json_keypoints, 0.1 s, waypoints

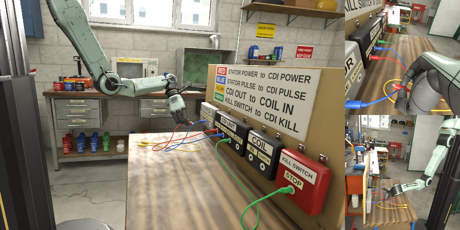R 612 72 100, 41 -15 -90, -32 -95 1, 0, tips 22 41 128, 25 66 131, 8 54 76, -14 51 67. Base. Camera 337 -809 395, 21 94 -26, 98 -20 4
{"arm": {"points": [562.6, 90.0, 208.1, 615.2, 81.7, 100.1, 608.9, 62.7, 100.3], "thumb": [22.2, 41.4, 128.3], "index": [24.7, 66.0, 130.9], "middle": [8.2, 53.6, 75.9], "ring": [-14.2, 51.3, 67.2]}, "base": [0.0, 0.0, 0.000]}

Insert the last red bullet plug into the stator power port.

{"arm": {"points": [601.5, 152.6, 207.0, 652.9, 152.7, 98.0, 650.3, 132.0, 98.8], "thumb": [23.5, 52.5, 123.0], "index": [26.7, 55.4, 125.4], "middle": [8.2, 53.4, 75.6], "ring": [-14.3, 51.1, 67.0]}, "base": [0.3, 0.0, -0.001]}
